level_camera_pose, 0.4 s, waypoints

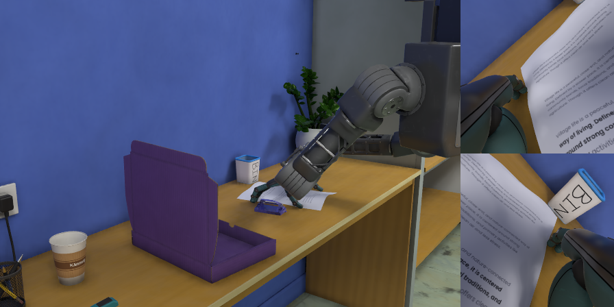R 267 629 1969, 6 99 14, -89 -1 47, 96, tips 15 -37 105, 21 130 107, 4 130 108, -13 131 104. L 160 630 1772, -8 99 -12, 91 2 -41, 96, tips 17 38 105, 20 -130 107, 3 -131 109, -12 -131 104. Base. Camera 1374, 0 24 97, 100 1 0
R567657742506599514411499547096t500500500i500500500m500500500r500500500 L540657693492599488591502459096t500500500i500500500m500500500r500500500 B500500500

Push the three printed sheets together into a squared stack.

R567658742508599514412501547096t501500500i500500501m500497502r500501501 L540659691493599488591501458096t500499501i501502501m502502502
